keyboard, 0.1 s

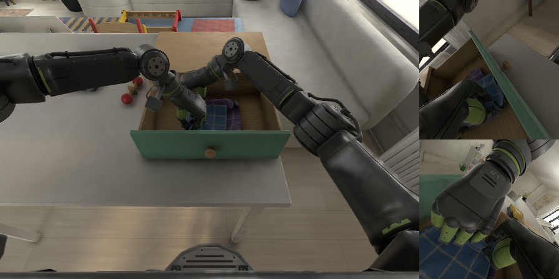R -67 462 477, -20 98 0, -98 -20 -1, 0, tips 16 37 122, 22 51 126, 4 49 124, -13 54 123, -29 55 110. L -62 461 376, -19 98 0, -98 -19 -2, 0, tips 15 -42 124, 22 -56 126, 3 -54 125, -13 -54 122, -29 -55 110. Base. Head 0 54. Camera 1376, 0 81 59, 100 0 0

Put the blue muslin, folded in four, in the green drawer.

R> a2 z33 thumb 0 -2 0 index -1 3 0 middle 1 0 -1 ring 2 -2 -1 L> a2 j1 z33 thumb -1 4 0 index -1 -3 0 middle 0 -3 -1 ring 0 2 -2 little 1 -1 0
